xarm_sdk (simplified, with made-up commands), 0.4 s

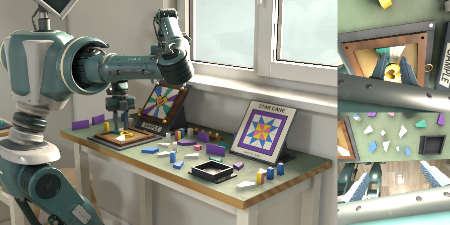R 303 -308 277, 0 0 -100, 19 -98 0, 109. L 358 40 40, 0 1 -100, 93 -36 0, 28. Base. Camera -763 -1481 572, 65 72 -25, 74 -68 -2
right.set_servo_cartesian([303.1, -308.5, 277.0, 179.8, 0.2, 10.7])
right.set_gripper_position(839)
left.set_servo_cartesian([358.3, 40.2, 39.8, -179.7, -0.3, 69.0])
left.set_gripper_position(215)
base.move(0.0, 0.0, 0.0)

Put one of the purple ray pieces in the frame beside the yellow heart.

right.set_servo_cartesian([355.2, -285.3, 215.4, 179.4, 0.0, -6.0])
right.set_gripper_position(390)
left.set_servo_cartesian([347.5, 95.3, 94.6, -179.6, 0.1, 78.0])
base.move(-0.2, 0.0, 0.0)
